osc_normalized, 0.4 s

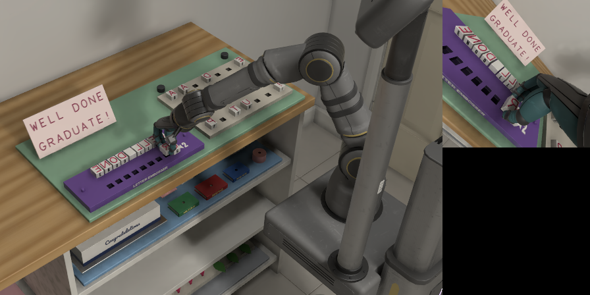R 480 244 55, 0 0 -100, 100 4 0, 24, tips 13 19 105, 18 55 106, 3 55 105. Base. Camera -519 987 1146, 55 -51 -66, -66 -75 3

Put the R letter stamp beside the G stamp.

[0.002, -0.003, -0.062, 0.000, 0.000, 0.000, 0.78, 0.000, 0.000, 0.000, 0.000, 0.000, 0.000, 0.000, 0.000, 0.000, 0.000, 0.000, 0.000]
